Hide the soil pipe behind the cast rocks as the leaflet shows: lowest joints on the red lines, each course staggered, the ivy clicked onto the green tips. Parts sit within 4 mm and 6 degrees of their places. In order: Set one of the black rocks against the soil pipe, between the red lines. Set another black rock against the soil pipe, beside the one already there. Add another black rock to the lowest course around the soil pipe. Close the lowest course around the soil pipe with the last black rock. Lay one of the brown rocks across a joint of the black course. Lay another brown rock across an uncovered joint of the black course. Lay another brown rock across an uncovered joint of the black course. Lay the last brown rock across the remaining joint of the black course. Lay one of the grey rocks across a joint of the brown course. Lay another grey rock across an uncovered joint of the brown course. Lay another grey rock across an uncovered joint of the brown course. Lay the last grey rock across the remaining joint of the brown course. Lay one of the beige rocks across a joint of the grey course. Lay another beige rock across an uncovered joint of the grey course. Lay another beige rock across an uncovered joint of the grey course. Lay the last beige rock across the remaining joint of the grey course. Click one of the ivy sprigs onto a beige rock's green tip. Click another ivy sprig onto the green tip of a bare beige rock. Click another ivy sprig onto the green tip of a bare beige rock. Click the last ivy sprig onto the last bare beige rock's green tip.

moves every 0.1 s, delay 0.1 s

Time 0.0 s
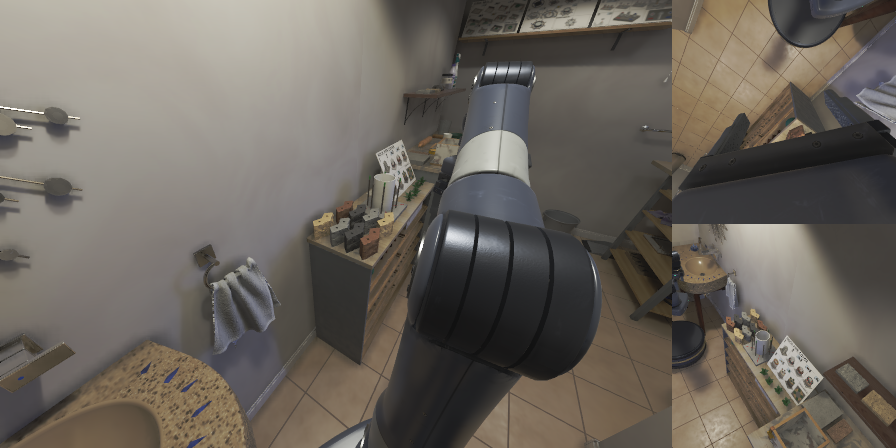C533 R562562351500600499408499460110e528531280

hold
R500498500
R500494500e500495500
R500489500e500488499
R500484500e500482499
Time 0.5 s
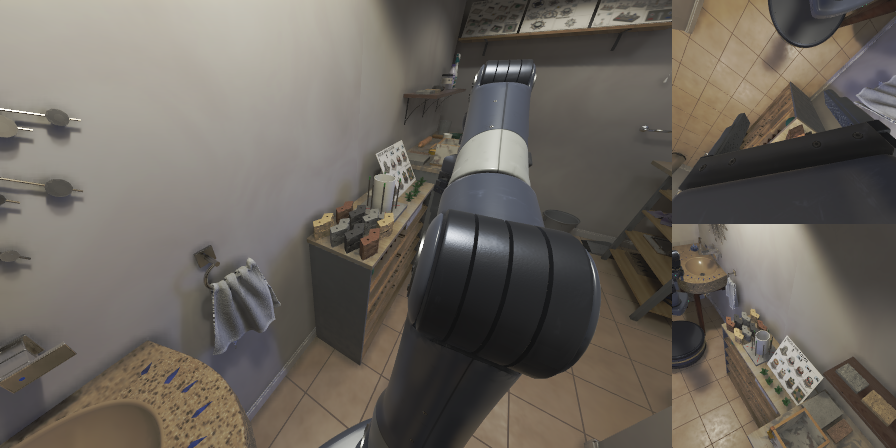C533 R562561351500600499408499460110e528532280

R500480499e500480500
R500475499e501480501
R500474500e501480502
R500477501e500479501
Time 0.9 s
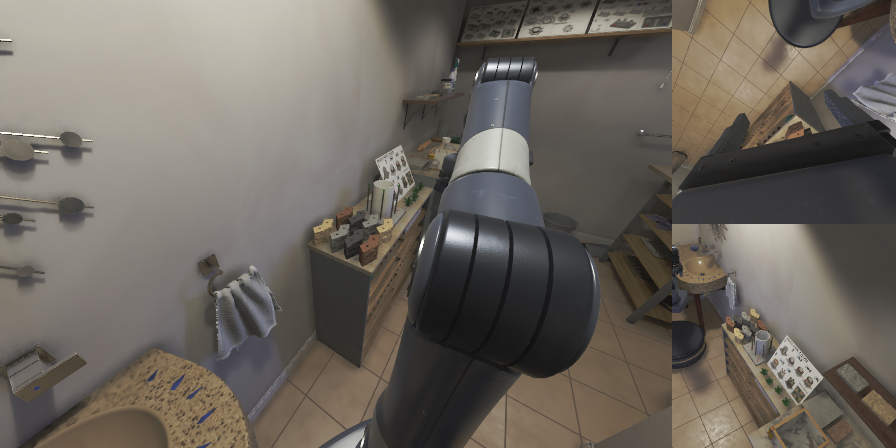C533 R562560351500600499408499460110e528533280

R500479500e500479500
R500480500e500480499
R500480500e500480500
R500479500e500480500
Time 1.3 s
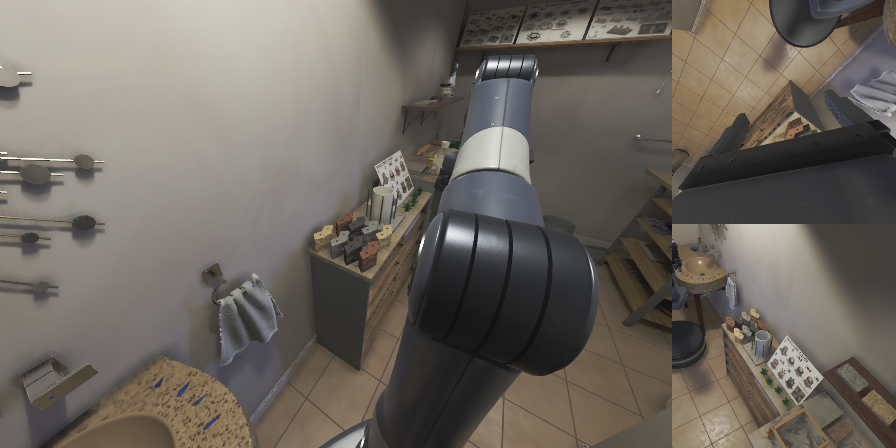C533 R562560351500600499408499460110e528533280

R500480500e500480500
R500481500e500480500
R500480499e500480500
R500480499e500480499
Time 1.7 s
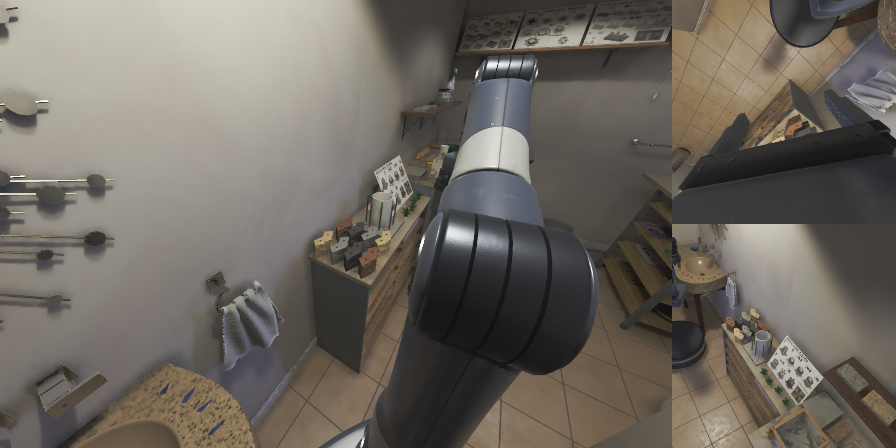C533 R562560351500600499408499460110e528533280

R500481500e500480500
R500480500e500479500
R500480500e500479500
R500479500e500480500
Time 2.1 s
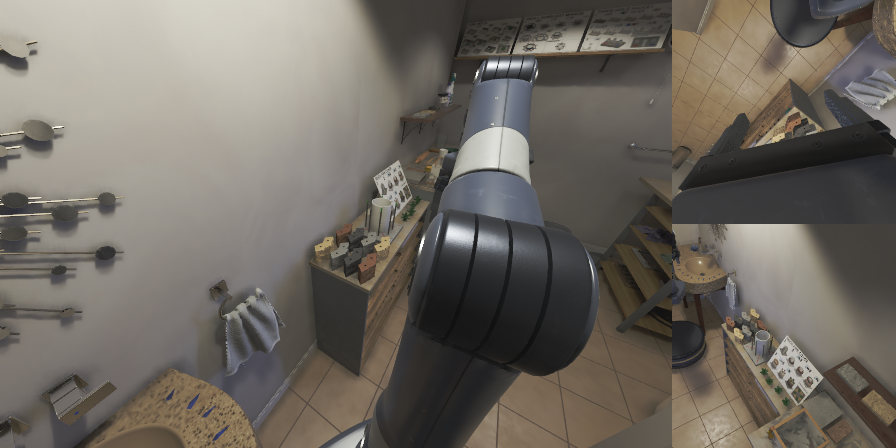C533 R562560351500600499408499460110e528533280

R500480500e500480500
R500480500e500480500
R500481500e500480499
R500485500e499479498
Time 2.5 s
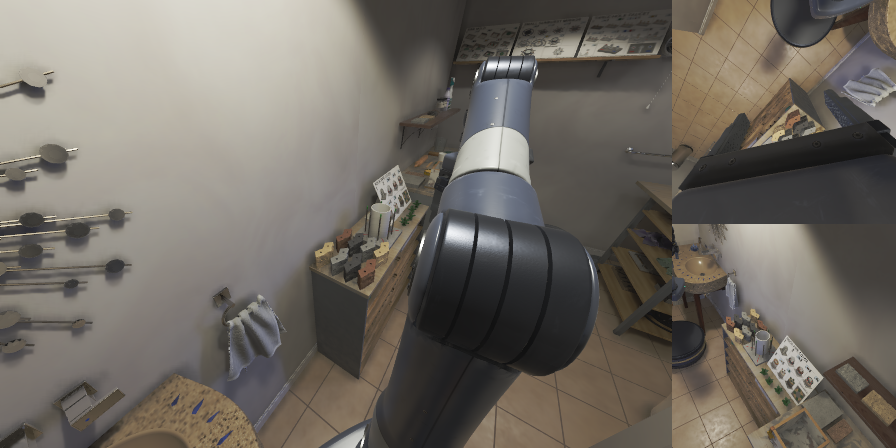C533 R562560351500600499408499460110e528533280

R500491500e499485498
hold
R500499499
hold
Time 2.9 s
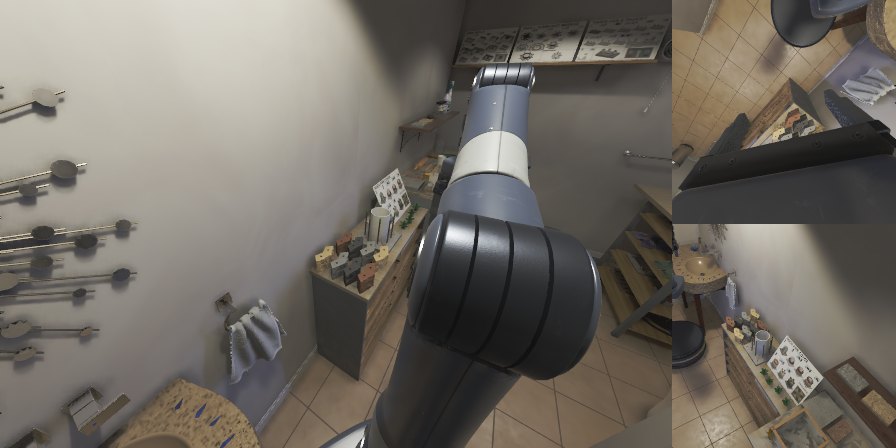C533 R562562351500600499408499460110e528531280

hold
hold
hold
B501498501
B502493502
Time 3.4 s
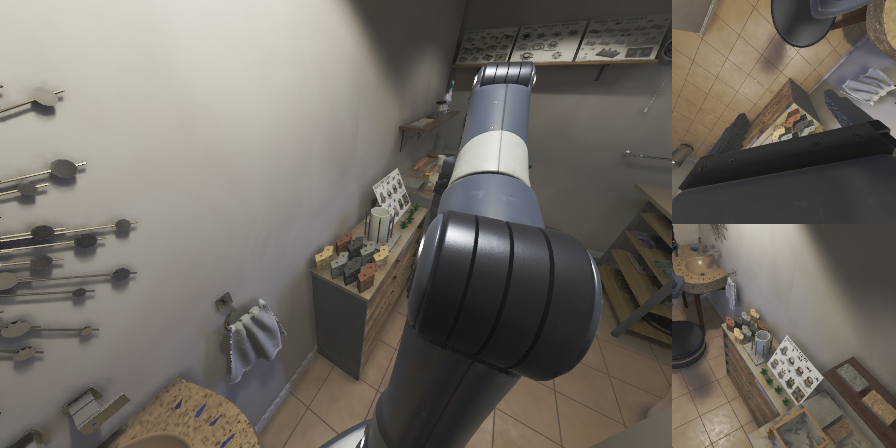C533 R562562351500600499408499460110e528531280

B503488504
B504483506
B505478508
B507473510
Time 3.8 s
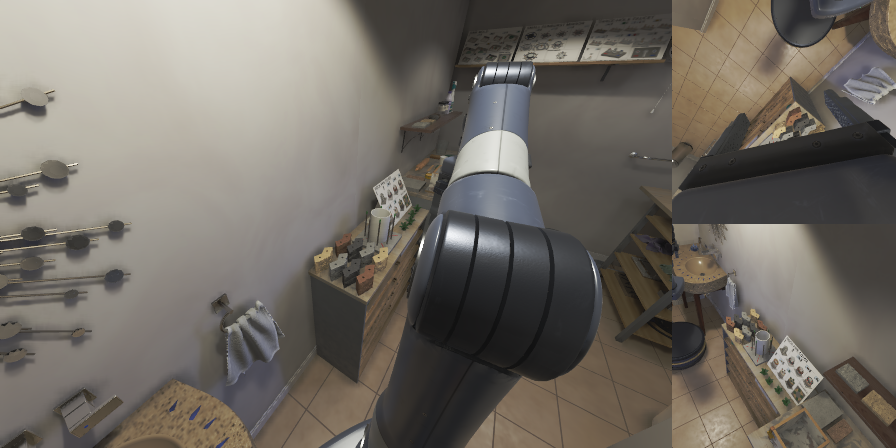C533 R562562351500600499408500460110e527531279

B508469511
B509464513
B510460514
B512456516
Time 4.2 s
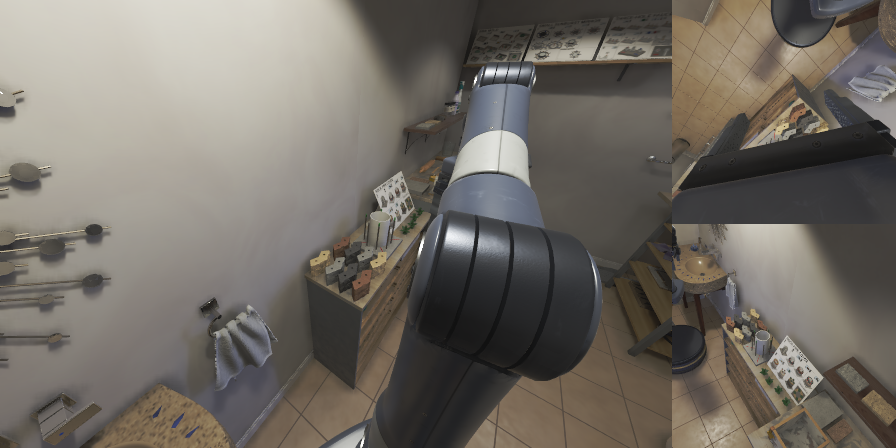C533 R562562351500600499408500460110e526531279

B513452517
B513448518
B514446520
B515443521
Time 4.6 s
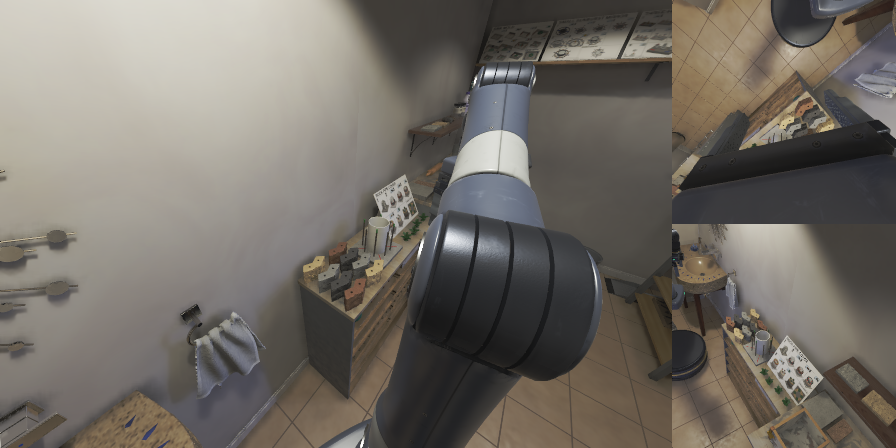C533 R562562351500600499408499460110e525531278

B516440521
B517437522
B518435524
B518432525
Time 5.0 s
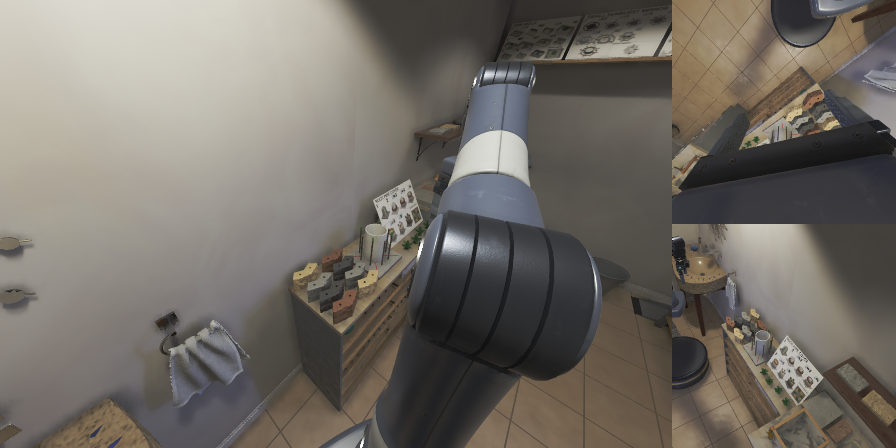C533 R562562351500600499408499460110e525531278

B518432524
B519430525
B519429526
B520428526
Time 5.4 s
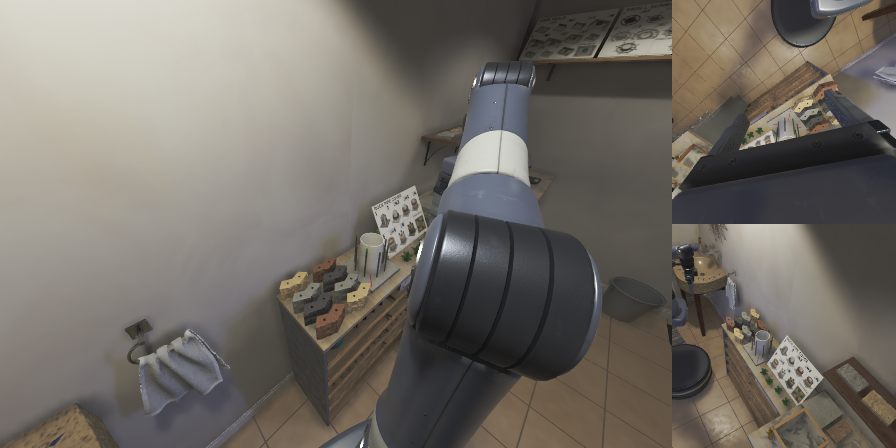C533 R562562351500600499408500460110e525531277

B519430525
B519428526
B519430525
B519430525
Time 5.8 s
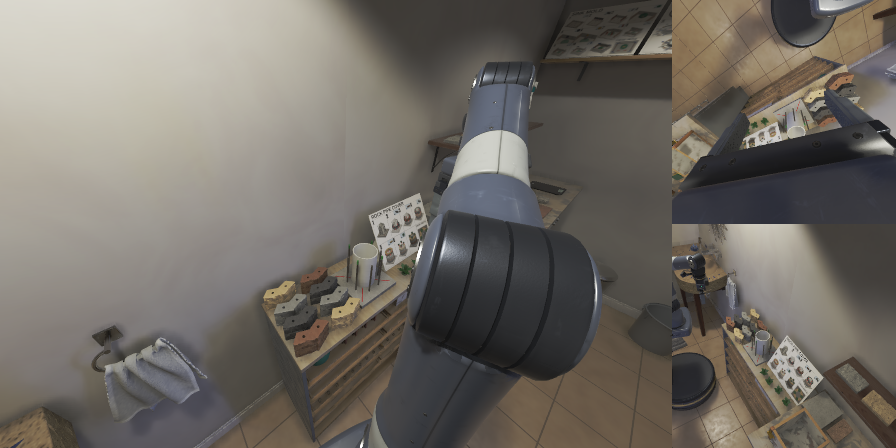C533 R562562351500600499408499460110e524531277

B519430525
B518432524
B517435523
B517437523
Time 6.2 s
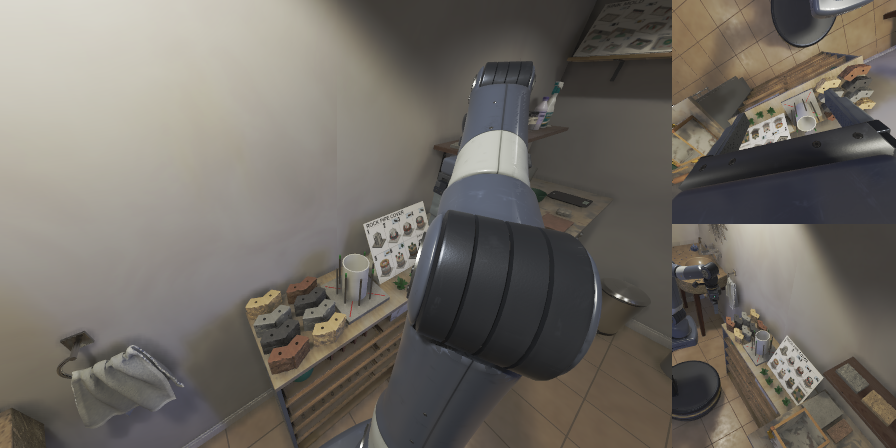C533 R562562351500600499408499460110e525531277

B516439522
B515442521
B514446519
B514449518
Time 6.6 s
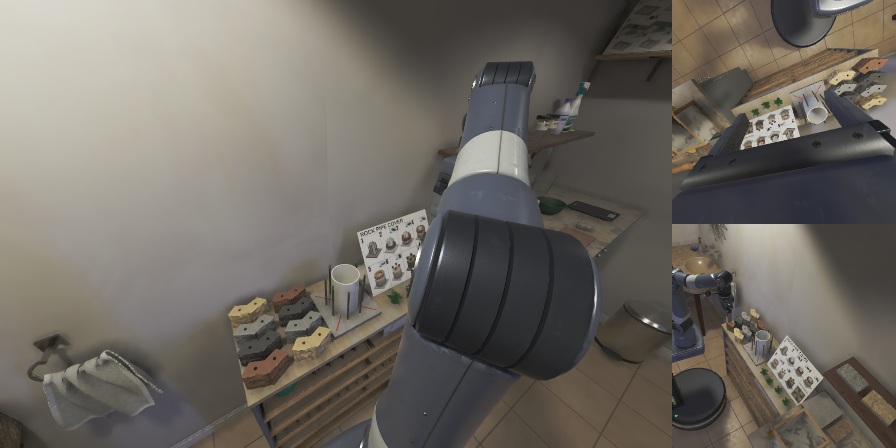C533 R562562351500600499408499460110e525531278

B513453517
B512456516
B510460514
B509465513
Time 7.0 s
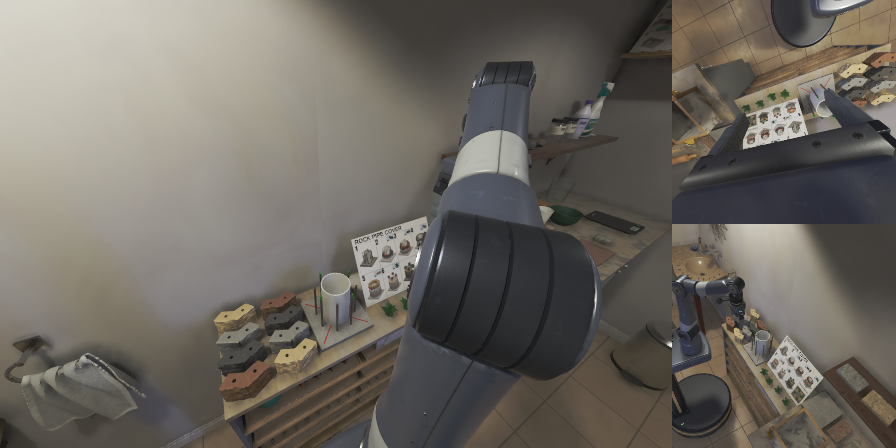C533 R562562351500600499408499460110e526531278

B508469512
B507474509
B505478508
B504483506
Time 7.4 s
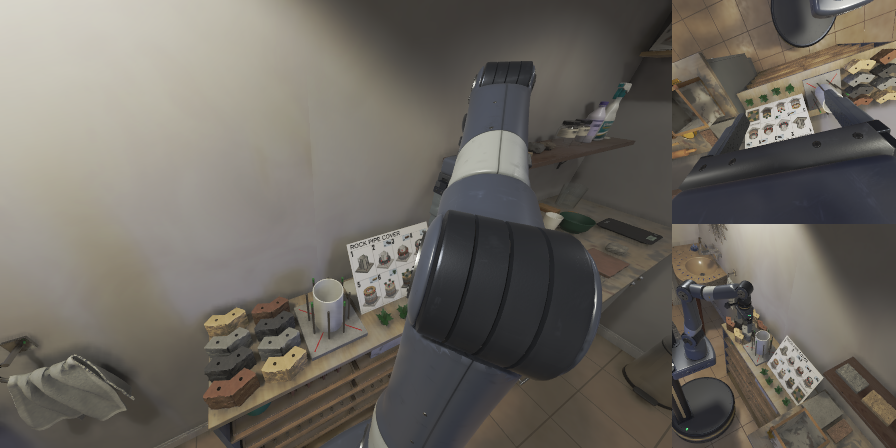C533 R562562351500600499408499460110e526532279

B503488504
B502493502
hold
hold
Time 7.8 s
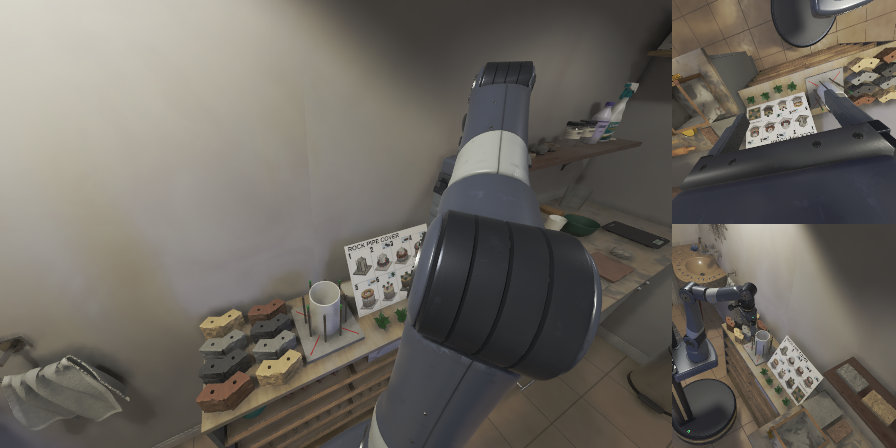C533 R562562351500600499408499460110e527531279

R492508498500495500479
R482519498500489499500
R469531497501482499500
R458540496501476500500
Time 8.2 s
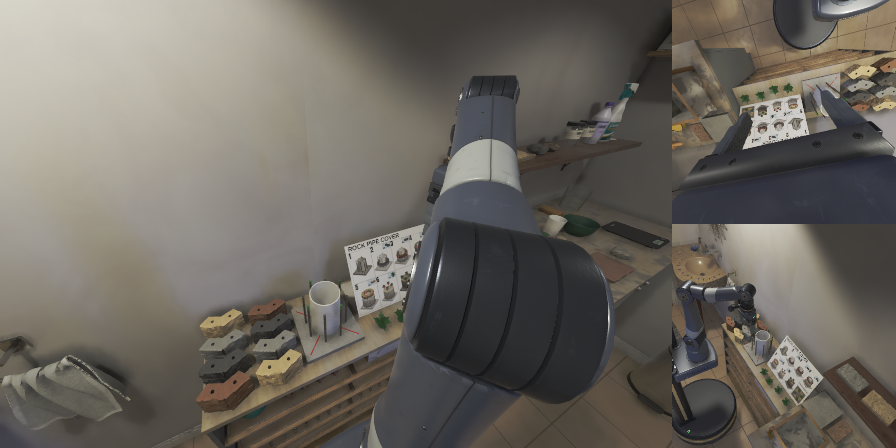C533 R557568351500600499413500450096e526531277

R452544495500473500500
R450544496500473500500
R449544496500473501500
R449544495500473501500
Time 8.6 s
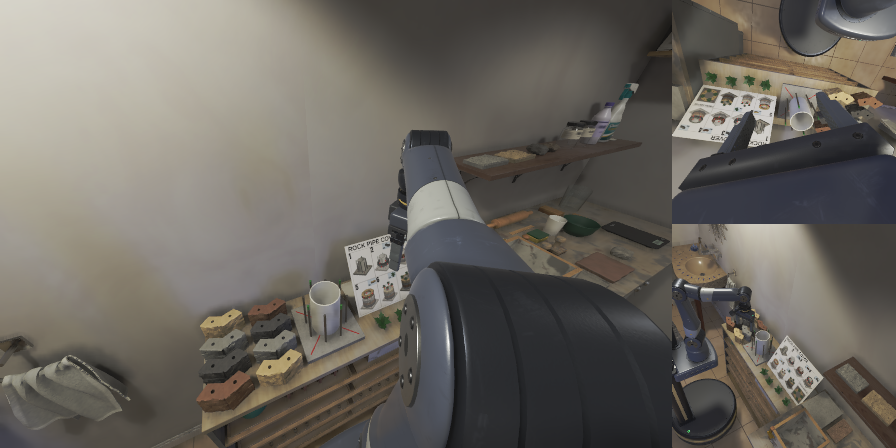C533 R536587349501600500440500420089e522531266

R448544495500472501500
R448543496500473501500
R449543496500473501500
R449544496500473501500
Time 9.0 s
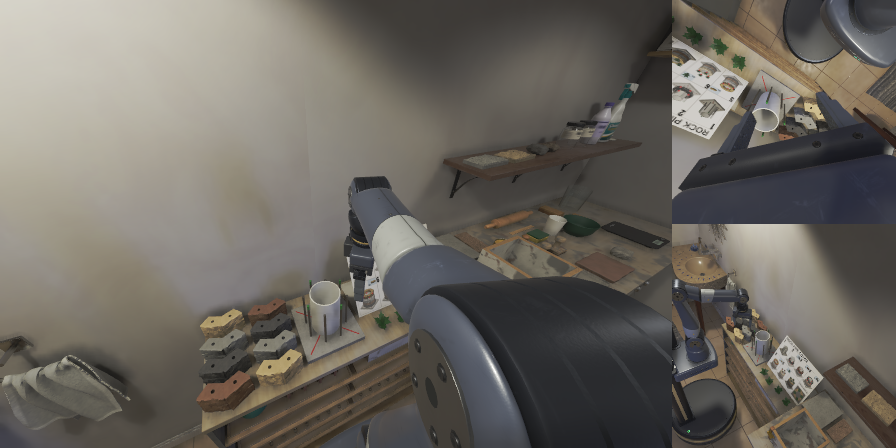C533 R513607347501600500478500403089e524531264

R450543496500473501500
R449543496500473501500
R448544496500473501500
R448544496501473501500
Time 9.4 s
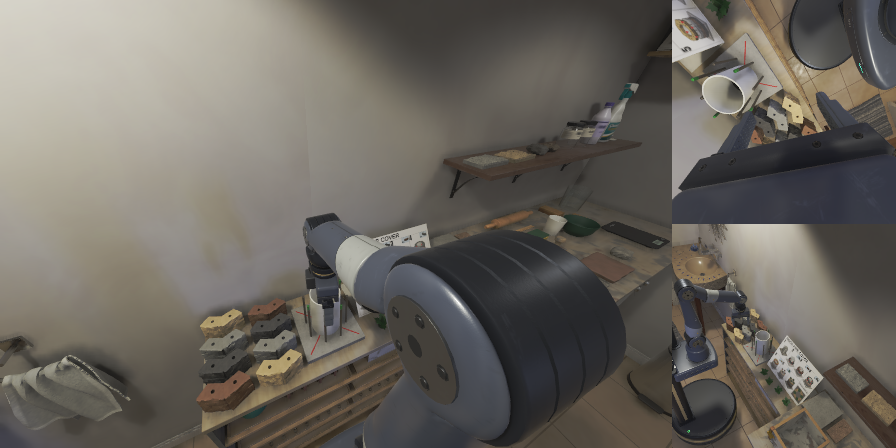C533 R491626344501600500519499402089e523531273

R448543496501473501500
R449542496500473501500
R447539496500472501500
R442535496500470501500
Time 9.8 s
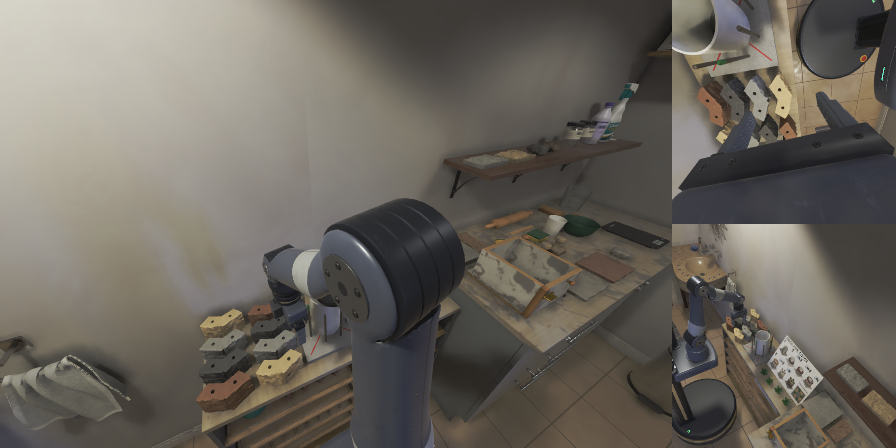C533 R468645342501600500557500418089e512533287

R438523496500470501500
R435515495500472501500
R435516495500480501500
R439523496500489501500
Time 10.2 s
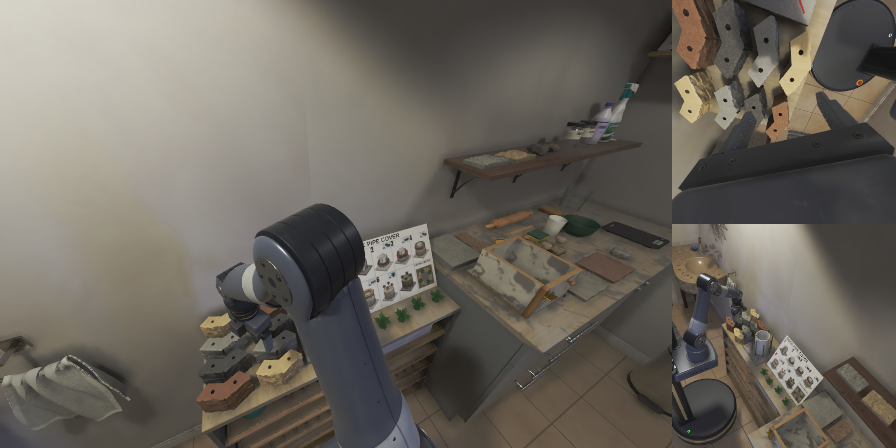C533 R442655339501600500586499449089e494540297

R441534496
R446541496500499501500
R454543497
R460542498
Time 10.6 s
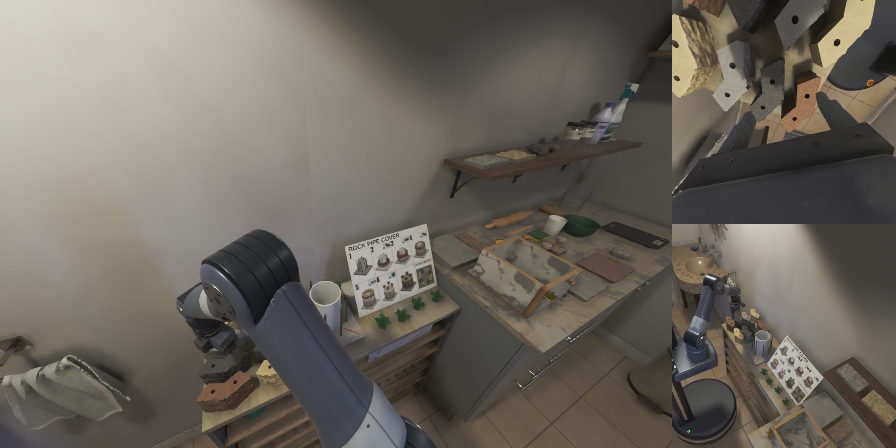C533 R418670337501600500589499455089e474553303

R473533499
R487520500
R496509501
hold
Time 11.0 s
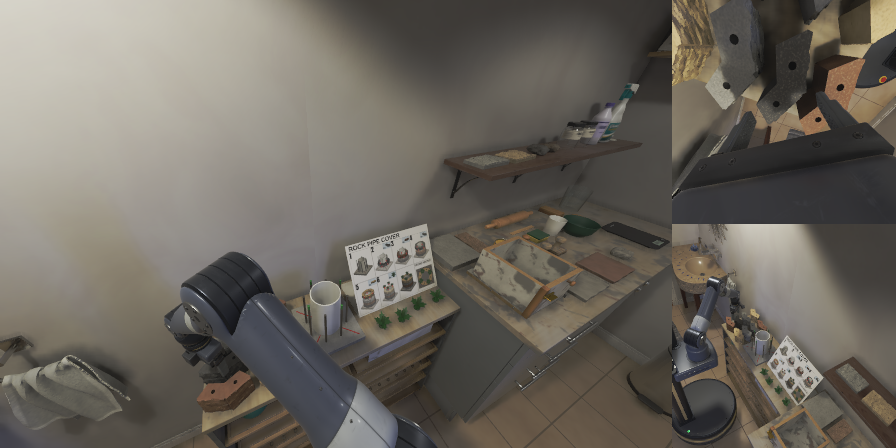C533 R408683336501600500589499455089e462565306

R501500500
R501500500
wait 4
R502499500
hold
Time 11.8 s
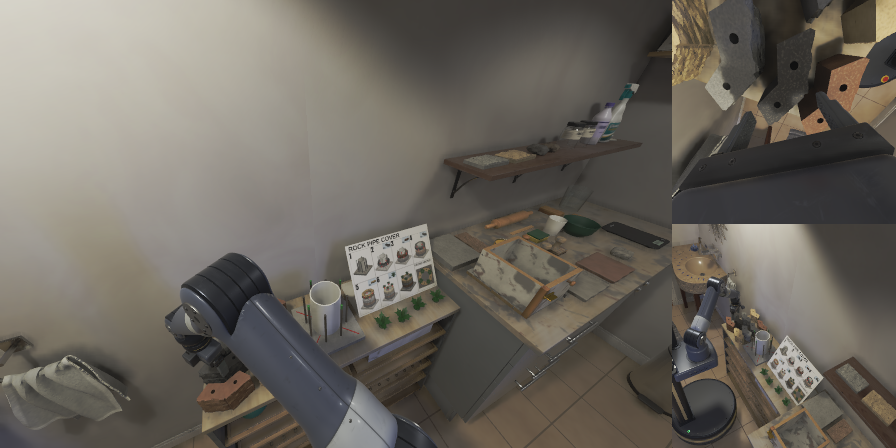C533 R407684336500600500589500455089e462566307

R502498500
hold
hold
hold
R499501500
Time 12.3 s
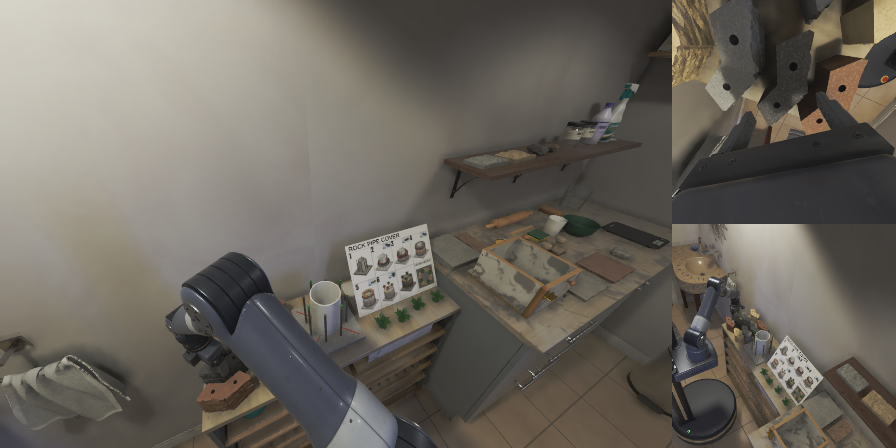C533 R408683336500600500589500455089e462566307

R497503500
R498505500
R500506500
R501511500
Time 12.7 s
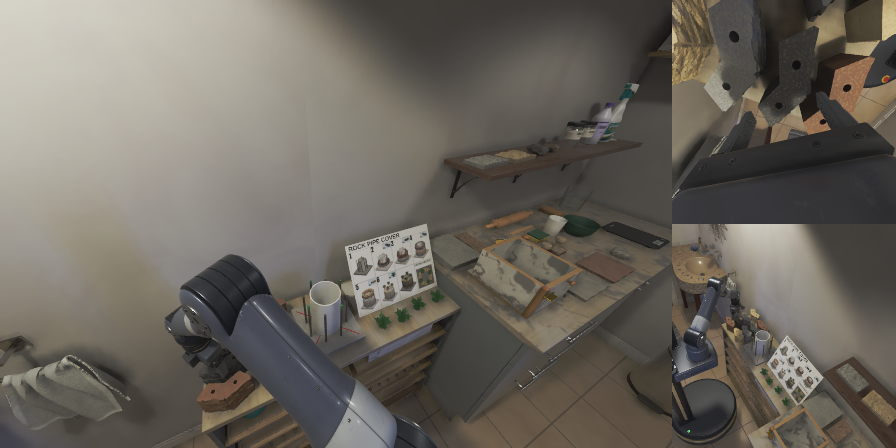C533 R407685336500600500589500455089e461567307

R501515499
R501514499
R501509500
R502504500
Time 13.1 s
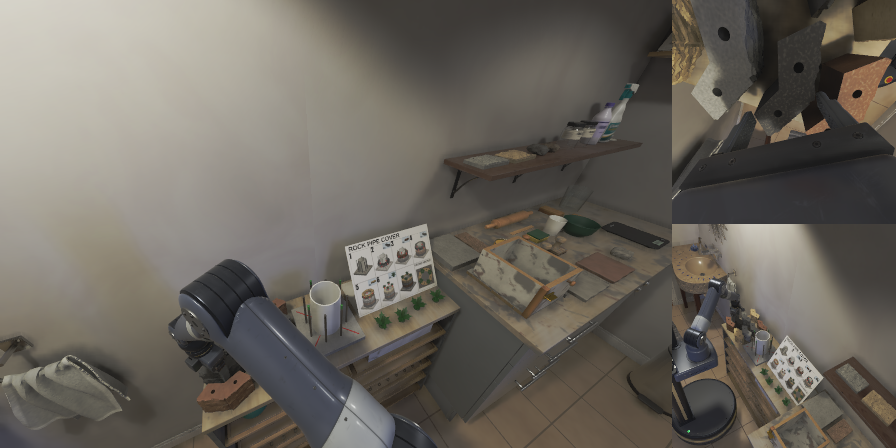C533 R407691336500600500589500455089e459570308

hold
hold
hold
R501499500500500500472
hold
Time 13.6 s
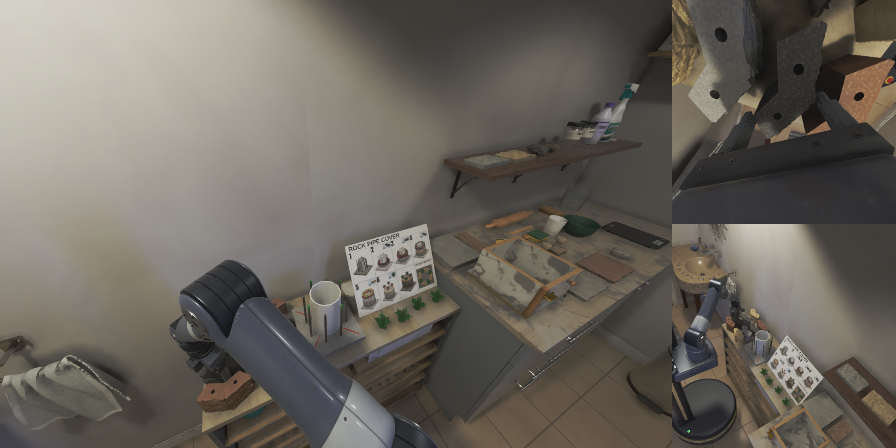C533 R407692336500600500589500455089e458571309

hold
hold
hold
hold
R500494500
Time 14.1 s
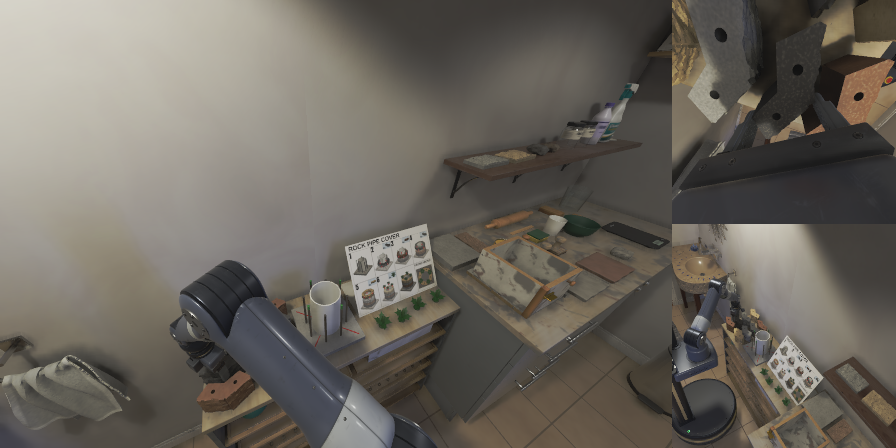C533 R407692336501600500589500455078e458571309

R500485500
R501468500
R502449499
R507439502500505500500
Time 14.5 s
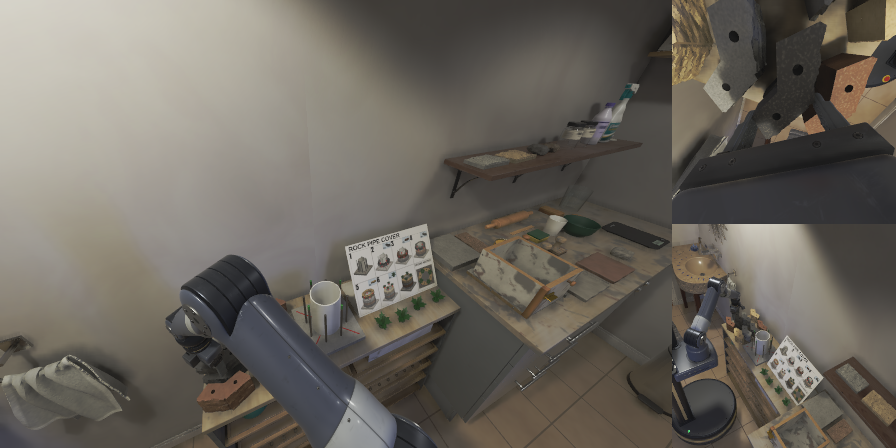C533 R407683336500600500589500455078e461567307

R514436509500514500500
R524440517500524500500
R534447524500533500500
R544458531500541500500
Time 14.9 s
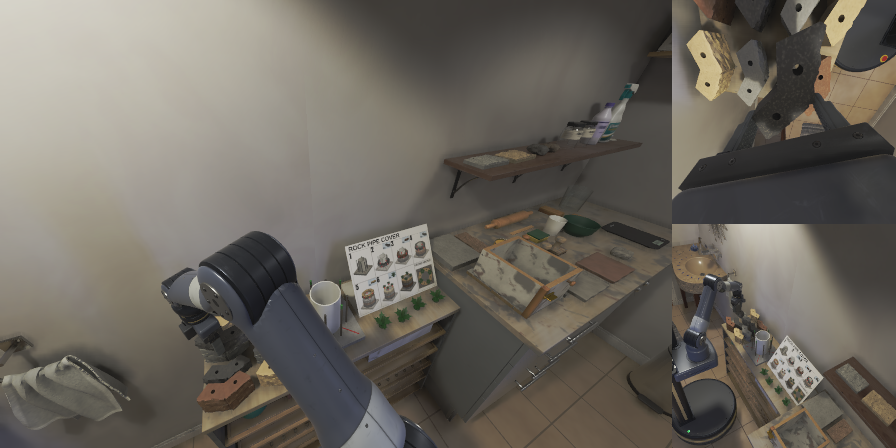C533 R414657342500600500574500433078e473554303

R551473536500546500500
R554486538500549499500
R555494539500549499500
R557498541500548500500
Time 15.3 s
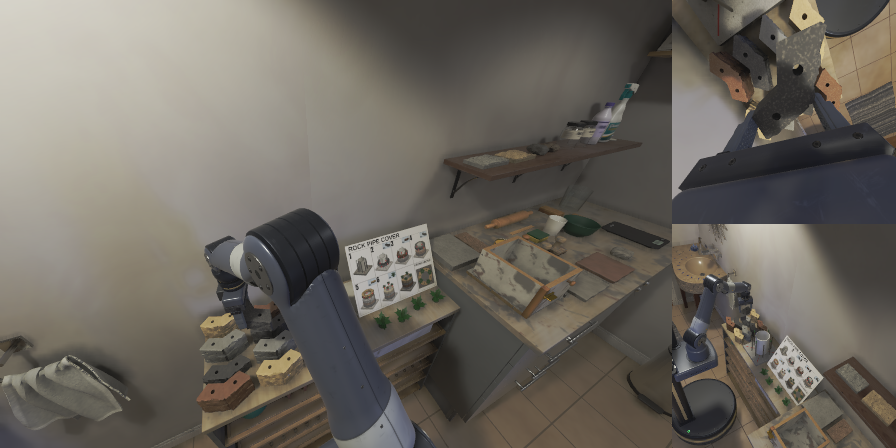C533 R435647358500600500512500401078e487546306

R556498540500542500500
R554498538500531499500
R552498537500518499500
R542501530500508500500
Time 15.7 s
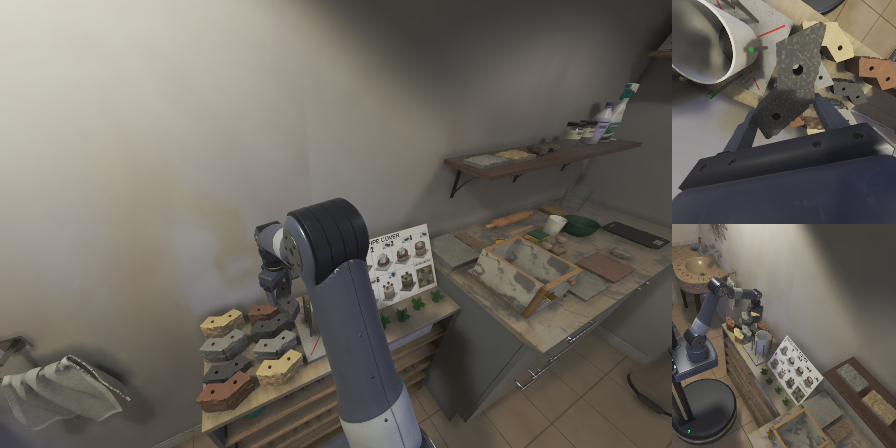C533 R459647375500600500458500409078e497545312

R528505519
R515505509
R506503503
R501501500
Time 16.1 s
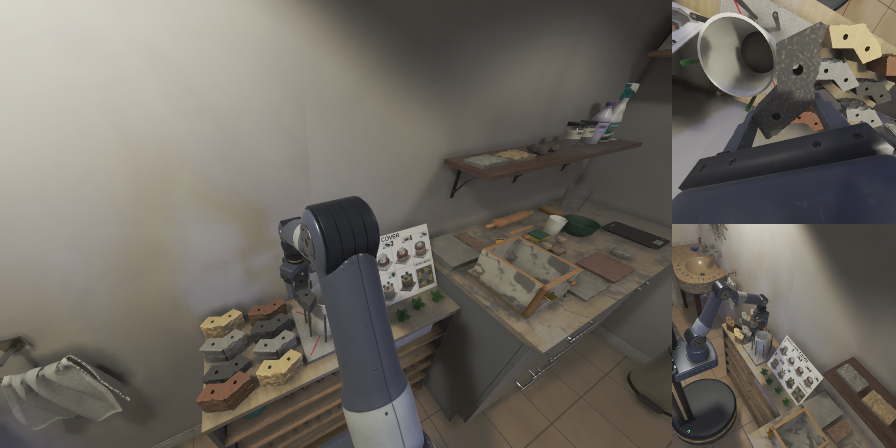C533 R469649383499600500454500411078e502546317

R500500499500500499500
hold
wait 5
R500498498
hold
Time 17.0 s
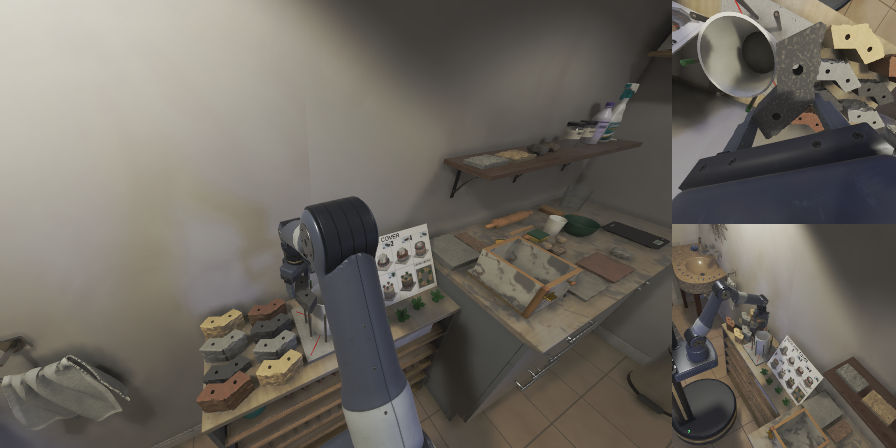C533 R469650383500600500454500411078e502547317

R501498499
hold
hold
R501501499
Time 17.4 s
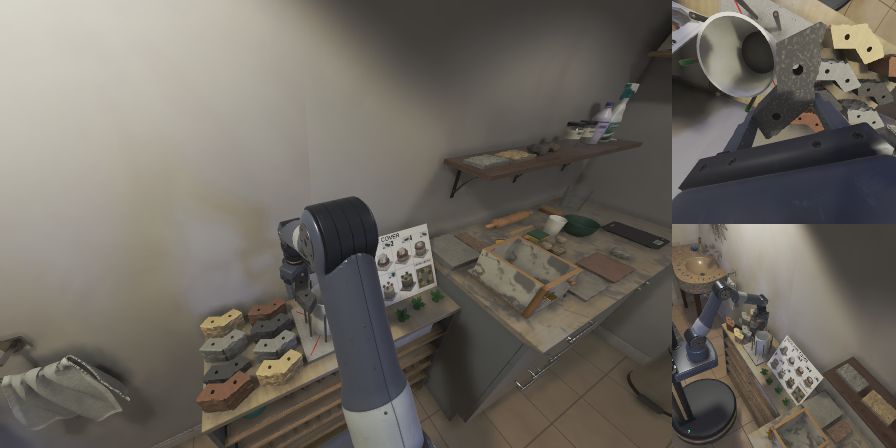C533 R469650383500600500454500411078e502547317

R501505498500499500500
R501510498
R500512499
R500513499
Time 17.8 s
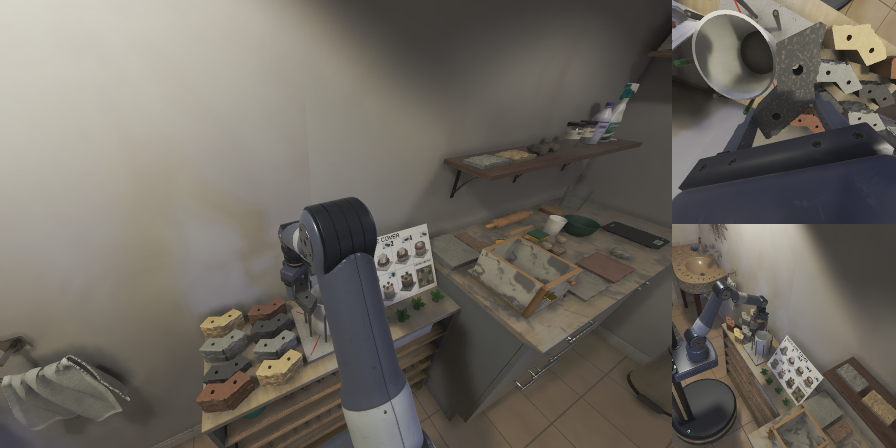C533 R469653382500600500455500411078e501548318

R501513499
R500515499
R500517498499501499500
R499520498497501495500
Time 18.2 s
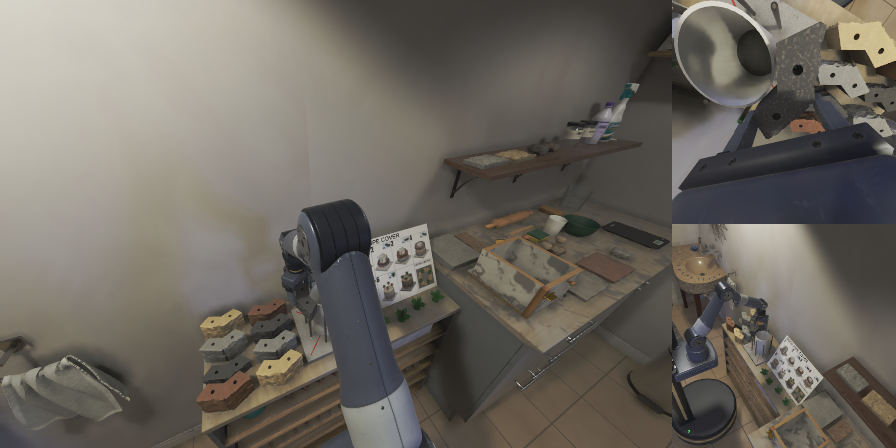C533 R469660383500600500455501411078e500550321

R499522498494502490500
R499523499493503488500
R499523499493503487500
R498525498493502487500
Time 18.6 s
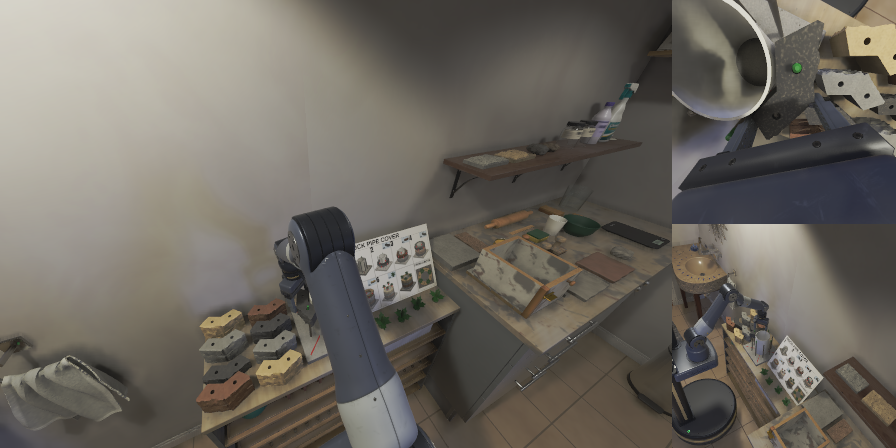C533 R469669383513599493453500412078e493558328

R497525498493501488500
R497529498496500493500
R497532499
R497531498
